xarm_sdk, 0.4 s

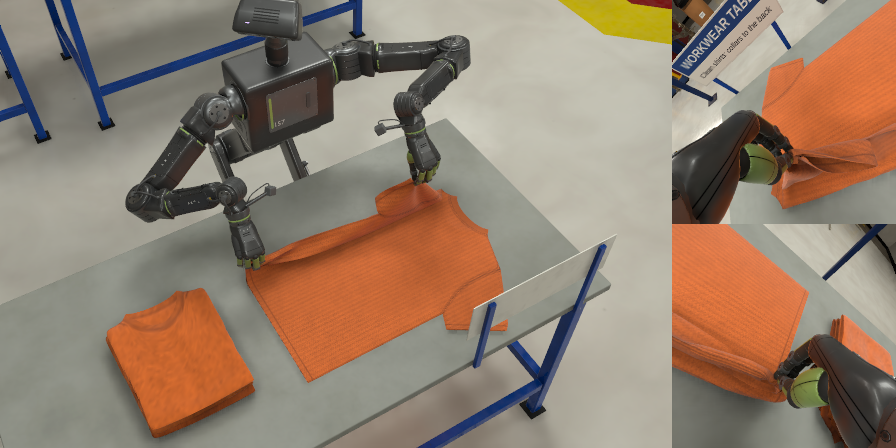R 412 -294 88, -13 1 -99, 99 -8 -13, 0, tips 16 52 119, 22 57 126, 5 57 126, -12 49 121, -27 51 109. L 454 197 188, -14 0 -99, -99 -3 14, 0, tips 17 -47 121, 22 -59 126, 4 -52 124, -12 -49 122, -28 -51 109. Base. Camera 1605 -709 1721, -56 31 -77, 50 86 -1
right.set_servo_cartesian([411.7, -293.6, 87.8, -172.4, -0.1, 85.2])
right.set_gripper_position(0)
right.move_thumb(15.7, 51.8, 119.0)
right.move_index(21.6, 56.6, 126.2)
right.move_middle(4.7, 56.6, 126.0)
right.move_ring(-12.4, 49.2, 121.5)
right.move_little(-27.5, 51.0, 109.1)
left.set_servo_cartesian([453.9, 196.9, 187.8, 172.1, 0.1, -88.2])
left.set_gripper_position(0)
left.move_thumb(17.0, -47.0, 121.5)
left.move_index(21.7, -59.4, 126.4)
left.move_middle(3.6, -52.5, 123.8)
left.move_ring(-12.2, -49.5, 122.0)
left.move_little(-27.9, -51.2, 109.0)
base.move(0.0, 0.0, 0.0)

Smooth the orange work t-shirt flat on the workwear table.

right.set_servo_cartesian([405.9, -293.0, 88.3, -172.4, -0.1, 85.1])
right.move_thumb(21.3, 79.8, 99.7)
right.move_index(19.2, 28.6, 112.0)
right.move_middle(5.1, 42.4, 118.4)
right.move_ring(-12.2, 49.5, 122.0)
right.move_little(-27.4, 51.6, 109.1)
left.set_servo_cartesian([448.2, 196.6, 187.6, 172.0, 0.1, -88.2])
left.move_thumb(21.4, -81.5, 98.4)
left.move_index(19.5, -29.9, 112.2)
left.move_middle(4.3, -43.8, 118.5)
left.move_ring(-12.2, -49.8, 121.9)
left.move_little(-27.7, -51.7, 109.0)
base.move(5.8, 0.0, 0.0)
